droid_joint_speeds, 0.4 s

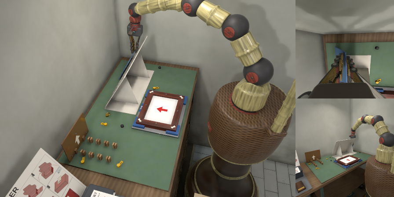R joints 46 42 26 47 2 61 62, 588 -563 143, 8 -3 -100, -94 33 -8, 10. Torso joints 293. Base. Camera 576 845 1035, -3 -72 -69, -100 7 -3

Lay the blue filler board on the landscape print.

[0.06, -0.35, 0.21, 0.24, 0.38, -0.56, -0.30, 1.00, 0.000, 0.000, 0.000, 0.000]
